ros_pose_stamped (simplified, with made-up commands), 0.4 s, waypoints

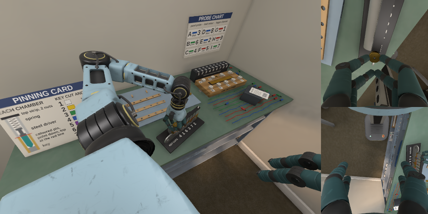R 282 -43 406, 0 0 -100, 0 100 0, 112, tips 19 -66 131, 19 66 131, -19 66 131, -19 -66 131. L 310 310 140, -8 -3 -100, 37 -93 0, 19, tips 19 18 131, 19 -17 131, -19 -7 127, -19 7 127. Base. Head 59 47. Camera 94 70 618, 35 58 -73, 86 -51 0
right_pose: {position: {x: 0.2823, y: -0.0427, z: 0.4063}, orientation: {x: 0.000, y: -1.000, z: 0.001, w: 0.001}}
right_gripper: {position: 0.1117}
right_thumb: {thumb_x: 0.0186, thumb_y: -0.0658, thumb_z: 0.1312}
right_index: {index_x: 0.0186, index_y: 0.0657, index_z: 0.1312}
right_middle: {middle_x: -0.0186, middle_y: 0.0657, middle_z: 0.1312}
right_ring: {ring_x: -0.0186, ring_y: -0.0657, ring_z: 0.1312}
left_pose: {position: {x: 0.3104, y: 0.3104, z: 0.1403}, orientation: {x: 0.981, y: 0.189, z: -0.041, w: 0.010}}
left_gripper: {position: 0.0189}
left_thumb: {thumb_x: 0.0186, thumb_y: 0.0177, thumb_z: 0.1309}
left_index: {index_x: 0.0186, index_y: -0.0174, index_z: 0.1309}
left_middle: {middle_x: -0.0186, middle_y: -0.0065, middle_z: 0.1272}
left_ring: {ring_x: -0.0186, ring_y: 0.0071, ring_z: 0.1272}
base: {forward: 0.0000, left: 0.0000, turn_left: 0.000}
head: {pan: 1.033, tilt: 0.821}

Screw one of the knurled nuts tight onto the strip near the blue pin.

right_pose: {position: {x: 0.2821, y: -0.0426, z: 0.4063}, orientation: {x: 0.000, y: -1.000, z: 0.000, w: 0.000}}
left_pose: {position: {x: 0.3133, y: 0.3297, z: 0.1406}, orientation: {x: 0.927, y: -0.371, z: -0.039, w: -0.016}}
left_gripper: {position: 0.0033}
left_thumb: {thumb_x: 0.0181, thumb_y: 0.0087, thumb_z: 0.1279}
left_index: {index_x: 0.0186, index_y: -0.0053, index_z: 0.1269}
left_middle: {middle_x: -0.0186, middle_y: -0.0053, middle_z: 0.1262}
left_ring: {ring_x: -0.0186, ring_y: 0.0059, ring_z: 0.1262}
base: {forward: 0.0001, left: -0.0001, turn_left: 0.000}
head: {pan: 1.026, tilt: 0.821}
